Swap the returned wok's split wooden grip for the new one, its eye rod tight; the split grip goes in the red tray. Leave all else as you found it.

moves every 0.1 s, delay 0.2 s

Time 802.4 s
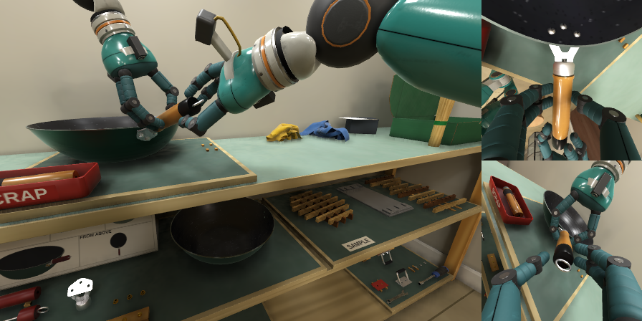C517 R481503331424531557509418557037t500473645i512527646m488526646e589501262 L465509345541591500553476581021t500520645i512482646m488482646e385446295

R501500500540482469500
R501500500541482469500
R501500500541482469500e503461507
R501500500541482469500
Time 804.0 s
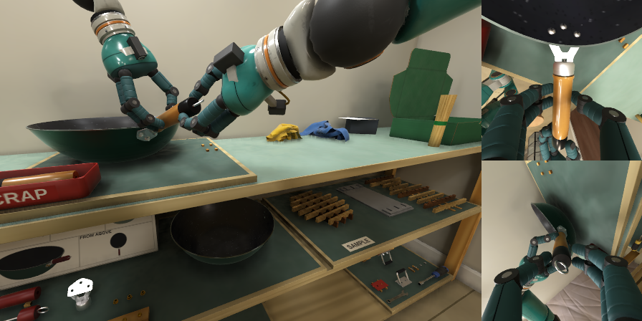C517 R480504330424531557503589455028t500477645i512522646m488522646e586451269 L465509345541591500553476581021t500520645i512482646m488482646e385446295

R499500500540483469500t500499500i500496500m500496500
R500500500535484472500i500496500m500496500
R501500500527488478500i500496500m500496500
R500499500505498496500i500496500m500496500
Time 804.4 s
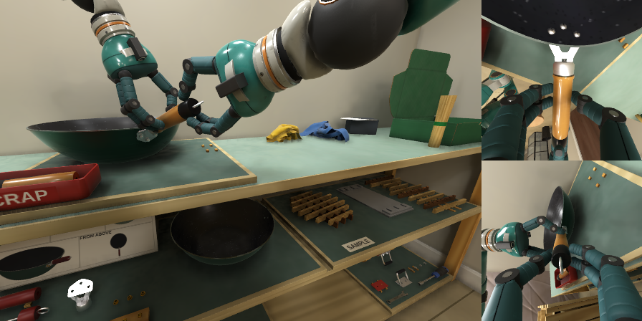C517 R480504330424532557549585518025t500476646i512518646m488518646e579440269 L465510344541591500553476581021t500520645i512482646m488482646e385446295

R500500500481508515500i500496500m500501500
R501500500467515526500t500507498i500496499m500496499
R500501500461517530500t500520493i500488495m500485494
R499501500459517532500t500525489i500485493m500480491
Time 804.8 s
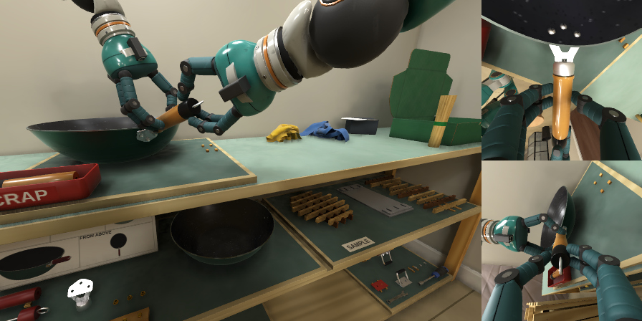C517 R480504330424532557543590507023t500476646i512514646m488518647e579441269 L465510344541591500553476581021t500520645i512482646m488482646e385446295

R500501500458518532500t500522490
R500501500459518532500t500524489i500484493m500478491e511519499
R500501500459518532500t500524489
R500500500459518532500t500525488i500483492m500477490
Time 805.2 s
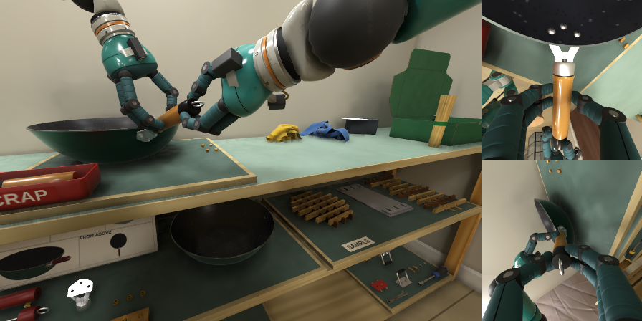C517 R480504330424532557486578438018t500479644i512513645m488516646e587454269 L465510344541591500553476581021t500520645i512482646m488482646e385446295

R501500501459518531500
R501500501459518531500t500526488m500476489
R501500501459518532500i500482492
R501501501460518532500t500527487i500481491
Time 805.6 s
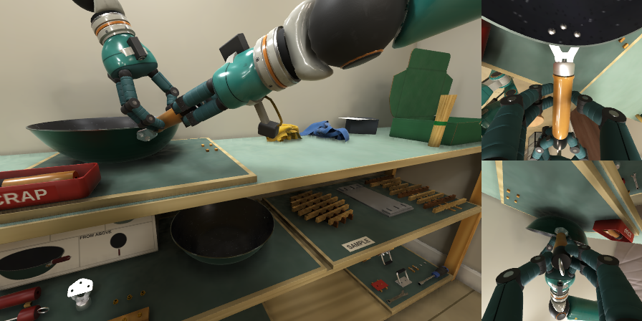C517 R480503330424532557444511418018t500480644i512513645m488516646e591462268 L465510345541591500553476581021t500520645i512482646m488482646e385446295

R501501501460518531500t500529485i500479490m500473487
R500501501459518531500
R500501501458518531500
R500502501458518530500
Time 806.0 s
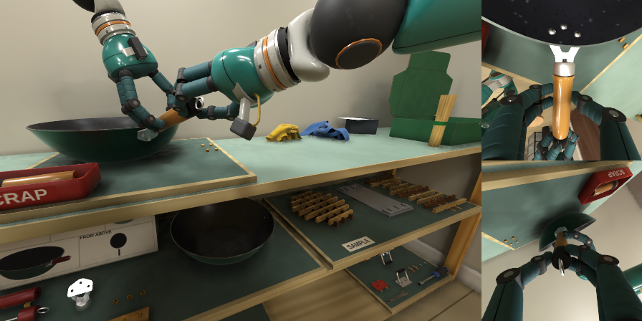C517 R480503330424531557439438451017t500480644i512513645m488516646e593475266 L465510345541591500553476581021t500520645i512482646m488482646e385446295

R500502501459518530500
R500503501459518530500
R500503501458518531500e492538493
R499503501458518530500
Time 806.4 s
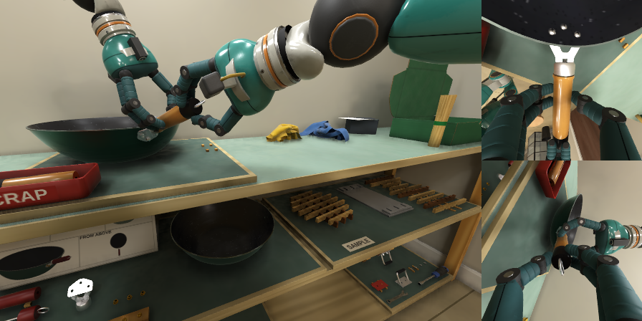C517 R481503331424531557473405516017t500480644i512513645m488516646e592490264 L465510345541591500553476581021t500520645i512482646m488482646e385446295

R499503501458518530500
R499503501458518530500
R498503500458518530500
R498503500458518530500e476532491
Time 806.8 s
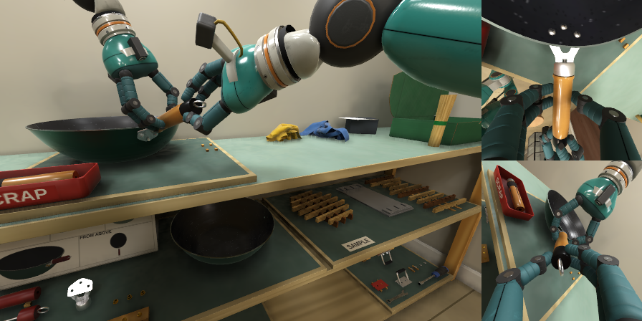C517 R482502332424530557526434570017t500480644i512512645m488516646e587507260 L465510345541591500553476581021t500520645i512482646m488482646e385446295

R497502500458517530500
R497502501458517530500
R497502500458517530500t500523490i500485493m500479491
R497502500463515527500t500508497i500495498m500493497
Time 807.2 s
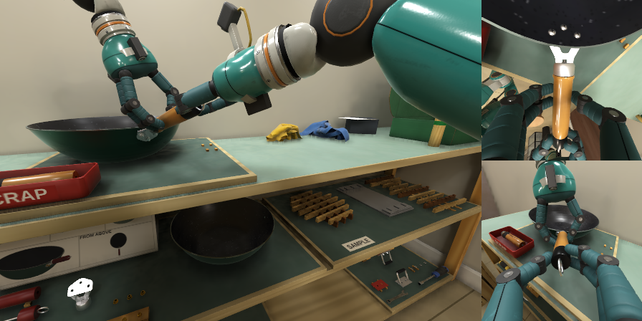C517 R482502332424531557562506578017t500480644i512512645m488516646e576520255 L465510345541591500553476581021t500520645i512482646m488482646e385446295

R497502500470512522500t500499500i500501500m500501500e477514494
R497501500482507512500t500498500i500502500m500502500
Rt500497500i500503500m500503500
R497501500499500500500t500497500i500504500m500504500
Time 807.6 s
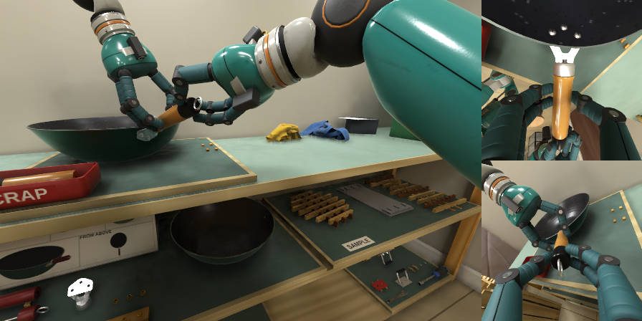C517 R482503332424531557563557552022t500477645i512514645m488518646e567527252 L464509344541591500554476581021t500520645i512482646m488482646e385446295

Rt500494500i500511501m500508500
R499500500t500496500i500513501
Rt500499501i500510501
Ri500503501
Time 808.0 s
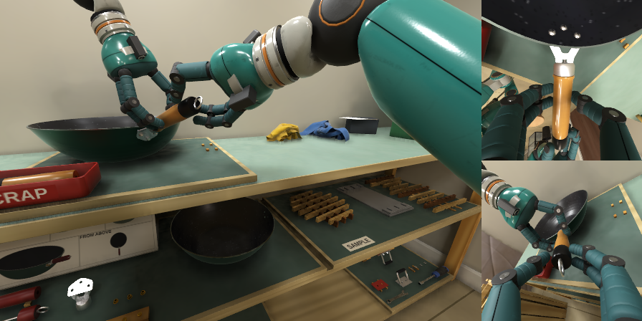C517 R482503332424532557563558552033t500473645i512521646m488523646e566527252 L465509345541591500554476581021t500520645i512482646m488482646e385446295

R500500500503499498500
R500500500513495491500
R500500499524490483500i500499500
R501500499532486476500m500500501 Lt500464479i500529487m500531484
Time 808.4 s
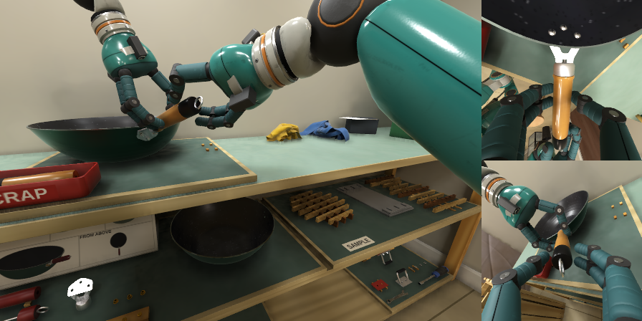C517 R481503332424532557564550558037t500473646i512527647m488527646e568526253 L465509345541591500553476581021t500520645i512482646m488482646e385446295

R501501499537484472500e529476510
R501501500540483470500
R501501500540482470500
R501500500540482470500
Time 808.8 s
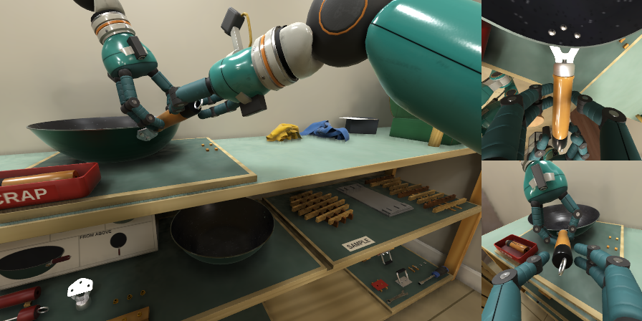C518 R481503332424532557555484582037t500473646i512527647m488527647e579516257 L465509345541591500553476581021t500520645i512482646m488482646e385446295

R501500500540483470500e522466510
R501500499540483471500
R501500499539482470500
R501500500539483470500
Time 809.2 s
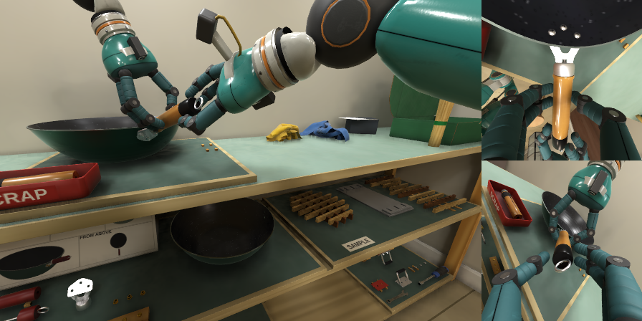C518 R481503332424532558519427566037t500473646i512527647m488527647e586506260 L465510345541591500553476581021t500520645i512482646m488482646e385446295

R501500500540483470500e510462509
R501500500540482470500
R501500500539483470500
R500500500539483470500
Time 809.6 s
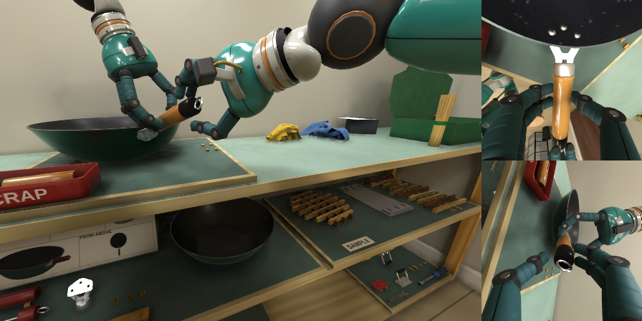C517 R481503331424531557463407502037t500473646i512527647m488527647e593486265 L465509345541591500554476581021t500520645i512482646m488482646e385446295

R500499499539483470500
R501499500535485473500
R500500500528488478500
R500500500516493488500
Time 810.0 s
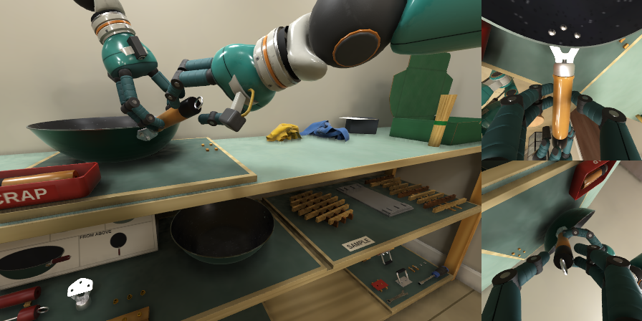C517 R481503331424531557437441449037t500473646i512527647m488527647e593476266 L465509345541591500553476581021t500520645i512482646m488482646e385446295

R500500500505497496500
hold
hold
hold
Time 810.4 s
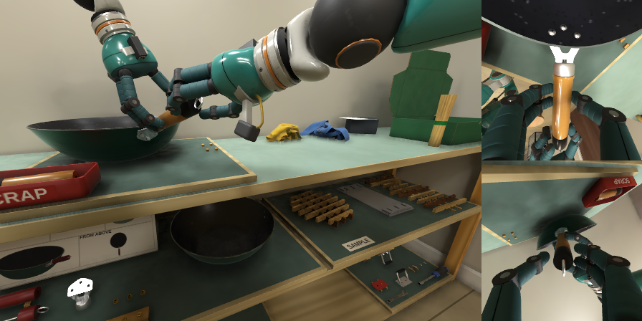C517 R480503331424532557435464433037t500473646i512527647m488527647e593470267 L465509345541591500553476581021t500520645i512482646m488482646e385446295

hold
hold
R500501499
hold
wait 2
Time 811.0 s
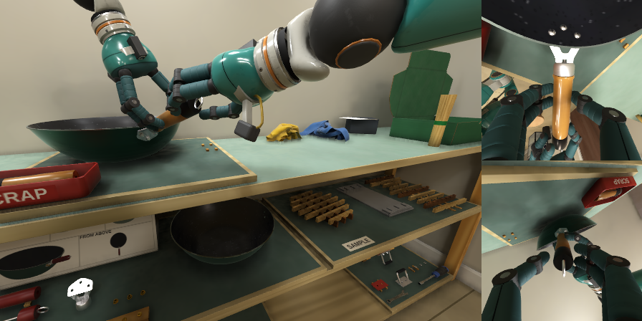C517 R481504330424532557435463434037t500473646i512527647m488527647e593470267 L465509345541591500553476581021t500520645i512482646m488482646e385446295

R500498501t500506500i500495500m500494500
R500497501
R501498501t500506500i500495500m500494500
R501499500498501502500t500506500i500494500m500494500
R500500500489506509500t500506500i500495500m500494500
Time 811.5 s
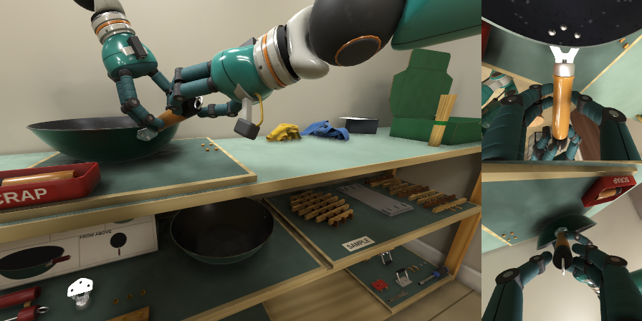C517 R481503331424532557435463434026t500478646i512522647m488521647e593470267 L465509345541591500553476581021t500520645i512482646m488482646e385446295

R500500500478510517500t500501500i500494500m500499500
R500501500469513523500t500507497i500495498m500494497e502519497
R499501500464516527500t500520490i500486494m500484493
R500501501462517529500t500525488i500483493m500480492
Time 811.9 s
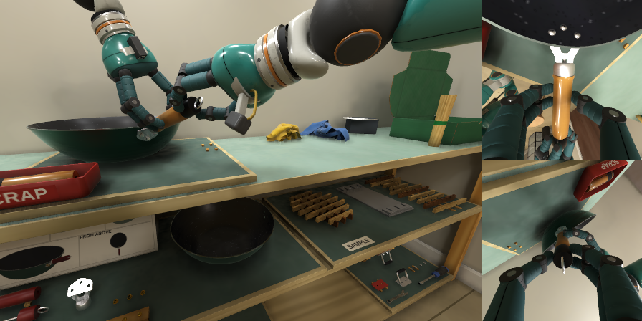C517 R481503331424532557438438452022t500480646i512519647m488520648e593474267 L465509345541591500553476581021t500520645i512482646m488482646e385446295

R500500500462516529500e498532494
R500500500462516529500
R500500500462517528500t500526487i500481492m500479491
R500501500462517528500t500527486i500480492m500478491e490535492
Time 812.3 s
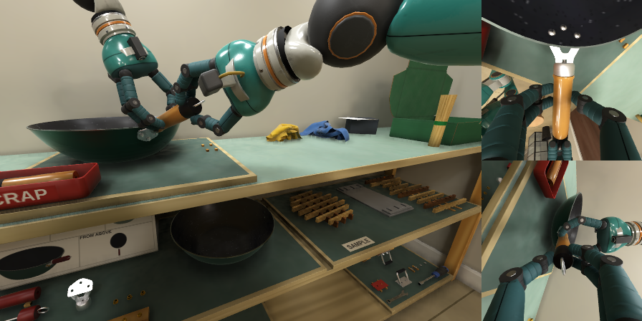C517 R481503331424532557475405519019t500482645i512518646m488518646e592490264 L465510345541591500553476581021t500520645i512482646m488482646e385446295

R499501500463517528500
R499501500462516528500t500529485i500479491m500477490
R499501500462516529500t500531483i500477490m500474489
R499501500462517528500e480531491
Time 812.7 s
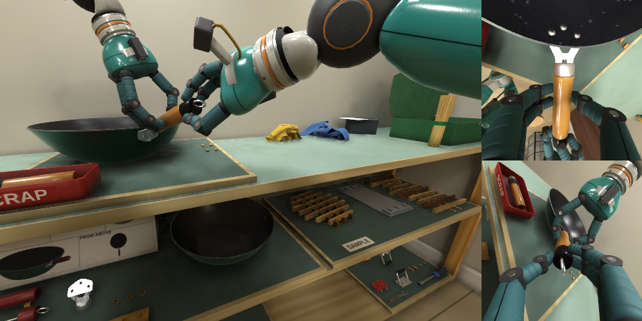C517 R481503331424532557518426564018t500482645i512517646m488518646e588502261 L465510345541591500553476581021t500520645i512482646m488482646e385446295

R499501500462517528500
R499501501462516528500
R499501501462516528500
R499501500466514524500
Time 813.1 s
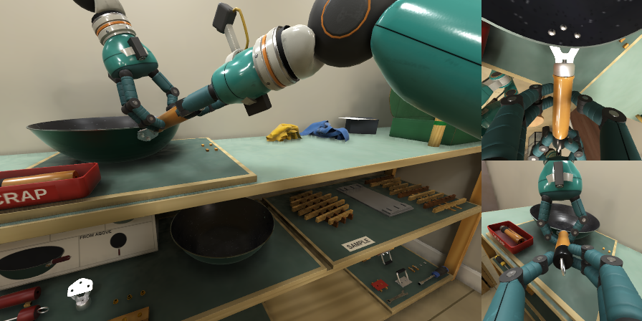C517 R482503332424531557559497581018t500482645i512517646m488518646e577519256 L465510345541591500553476581021t500520645i512482646m488482646e385446295

R499502500472512520500
R499502501484507512500e489507497
hold
hold
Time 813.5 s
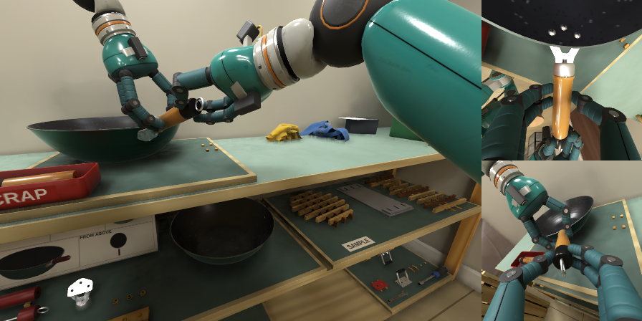C517 R482503332424531557565544562018t500482645i512517646m488518646e569526253 L465510345541591500553476581021t500520645i512482646m488482646e385446295

R499501500489505507500
R498501500478509515500
R498500501474511519500
R498500501475510518500
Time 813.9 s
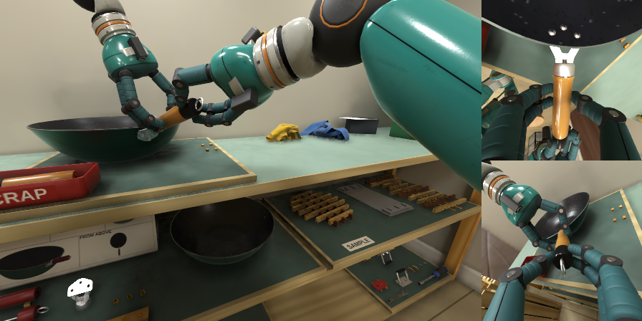C517 R482503332424531557563558552018t500482645i512517646m488518646e567527252 L465510345541591500554476581021t500520645i512482646m488482646e385446295

R499501500484506511500
R499501500
hold
hold
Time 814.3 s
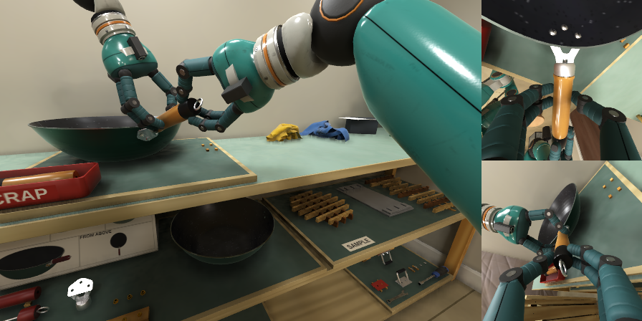C517 R482503332424532557553581526018t500482645i512516645m488519647e559530250 L465510344540591500554476581021t500520645i512482646m488482646e385446295

hold
R498500500487506510500
R498500500476511518500t500532482i500480491m500473487
R498500500482507513500
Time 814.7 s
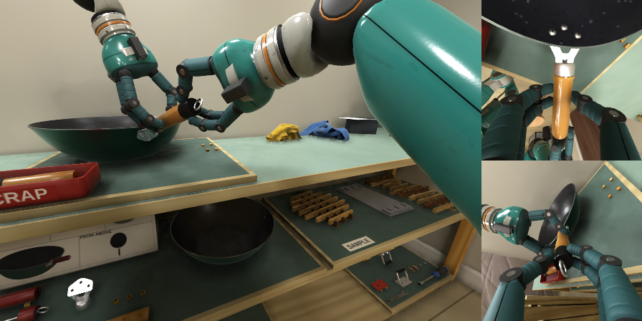C517 R482503332424531557549585518017t500482645i512514645m488519647e557531249 L465510344540591500554476581021t500520645i512482646m488482646e385446295

R498500499493502505500i500485493m500470486
R498500499
hold
Rt500524488i500489495m500476490 Lt500471485i500522491m500525489
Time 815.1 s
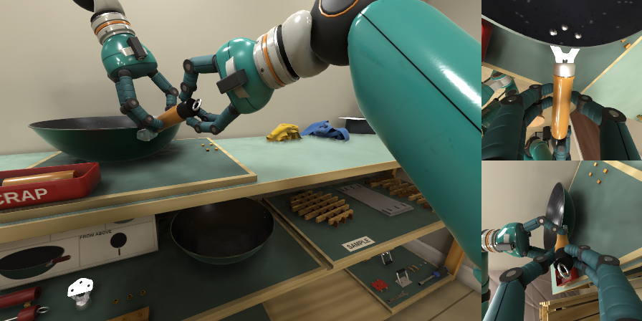C517 R482503332424532557539592501016t500483644i512512645m488521647e552532248 L464510344540592500554477581021t500520645i512482646m488482646e385446295

Rt500508497i500496499m500491498 Lt500490496i500508497m500509497
R499500498t500499500i500501500m500501500 L501498501t500501500i500499500m500499500
Rt500498500i500502500m500502500 Lt500502500i500498500m500498500
Rt500498500i500504500m500503500 L500498501t500504500i500498500m500498500
R499499499t500497500i500505500m500504500 L500498501t500504500i500498500m500498500
R500498499t500488500i500517501m500510500 L500498501t500512500i500488499m500489499
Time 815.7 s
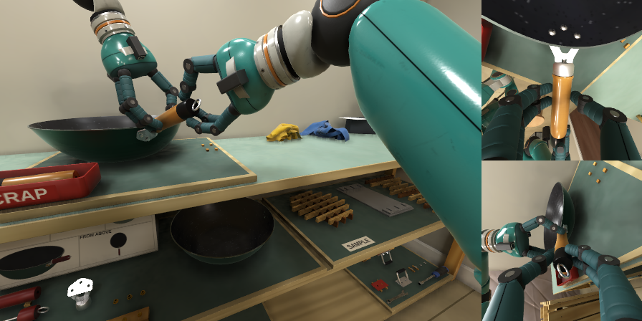C517 R482503332424532557539592500021t500480645i512513645m488522647e552532248 L464509344541591500554476581026t500521645i512479647m488478647e385446295

R502498497t500483499i500520501m500510499e505500500 L499496500i500486499m500486499
R506497495t500488500i500515501 L497493499t500508501i500490500m500490500
R512494491t500495501i500507501 L493485500t500504500i500496500m500496500
R519492486 L489478500
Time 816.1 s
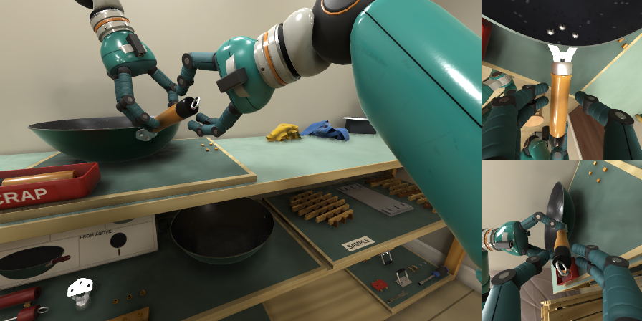C517 R483503331424532557539592501048t500466645i512530646m488532647e554533247 L464508345541591500553476581048t500532645i512467646m488467646e384446294

R524490482t500501500 L487471500t500501500i500501500m500501500
R527489480 L486468500
R527488479 L486467500
R526489481 L486469500
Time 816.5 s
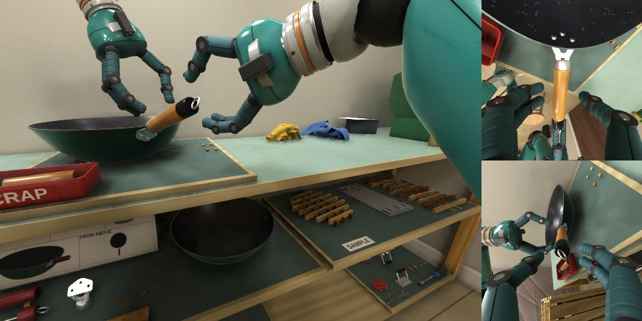C517 R490499326424532557539592501053t500464646i512534647m488534646e558534245 L460499345541591501553476581053t500535645i512465646m488465647e383445291

R520492486 L489477500
R512495491 L494486500
R505498496 L497493500
hold
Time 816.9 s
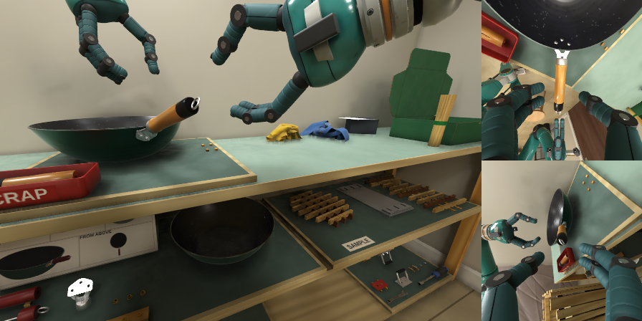C517 R501495317424531557539592501052t500465645i512534647m488534646e564536243 L454486344541591500553476581052t500535645i512466646m488466647e381444288

R500500500
hold
hold
hold
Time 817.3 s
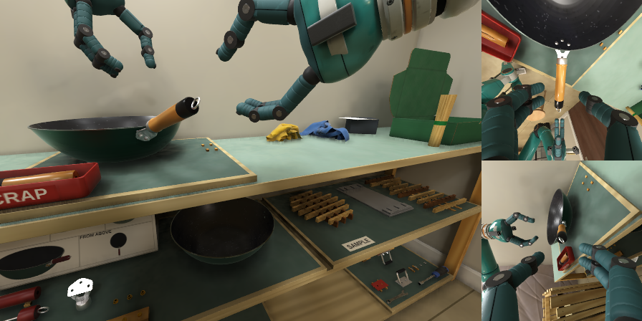C517 R502494316424531557539592501052t500465645i512534647m488534646e565536242 L453484344541591500553476581052t500535645i512466646m488466647e381444288

hold
hold
hold
hold
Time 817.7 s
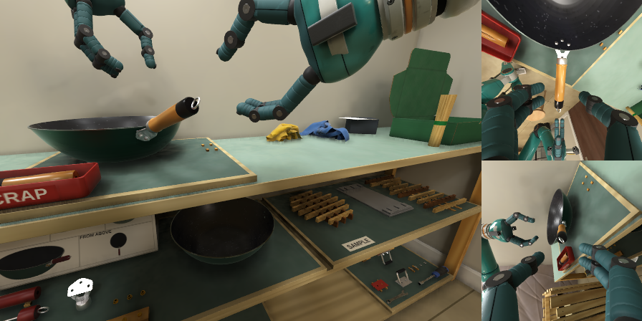C517 R502494316424531557539592501052t500465645i512534647m488534646e565536242 L453484344541591500553476581052t500535645i512466646m488466647e381444288

hold
hold
hold
hold
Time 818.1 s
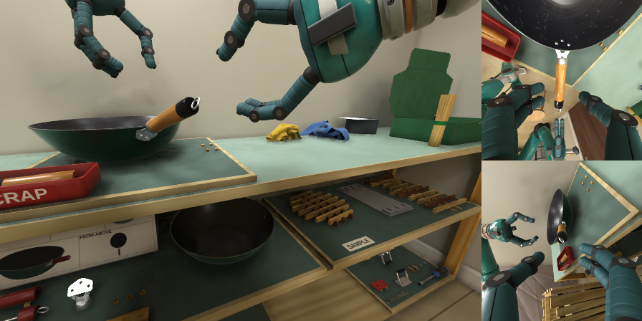C517 R502494316424531557539592501052t500465645i512534647m488534646e565536242 L453484344541591500553476581052t500535645i512466646m488466647e381444288

done
